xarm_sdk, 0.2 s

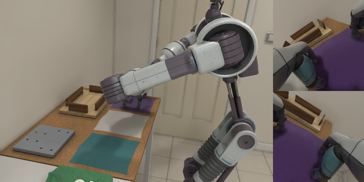R 493 -378 20, 1 6 -100, 100 -4 0, 41, tips 22 16 153, 21 100 155, 9 55 93. L 497 -180 20, 0 -4 -100, -100 4 0, 42, tips 21 -15 153, 21 -101 154, 8 -54 93. Base. Camera 209 1259 697, 17 -92 -36, -98 -20 6
right.set_servo_cartesian([493.5, -377.9, 20.1, 179.7, -3.4, 87.8])
right.set_gripper_position(295)
right.move_thumb(21.8, 15.6, 152.9)
right.move_index(20.8, 100.0, 155.0)
right.move_middle(8.9, 54.5, 92.9)
left.set_servo_cartesian([497.4, -180.2, 19.8, 179.9, -2.4, -92.1])
left.set_gripper_position(299)
left.move_thumb(21.4, -15.3, 153.2)
left.move_index(21.3, -100.6, 154.3)
left.move_middle(8.4, -54.5, 93.2)
base.move(0.0, 0.0, 0.0)

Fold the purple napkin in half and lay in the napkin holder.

right.set_servo_cartesian([493.5, -378.7, 15.9, 180.4, -3.3, 87.7])
right.set_gripper_position(252)
right.move_thumb(21.8, 23.2, 152.4)
right.move_index(22.1, 92.7, 153.7)
right.move_middle(8.9, 54.5, 91.8)
left.set_servo_cartesian([498.0, -180.1, 17.1, 179.3, -2.3, -92.0])
left.set_gripper_position(271)
left.move_thumb(21.4, -20.4, 153.2)
left.move_index(21.8, -95.6, 154.3)
left.move_middle(9.1, -54.5, 92.8)
base.move(-0.1, -0.1, 0.0)
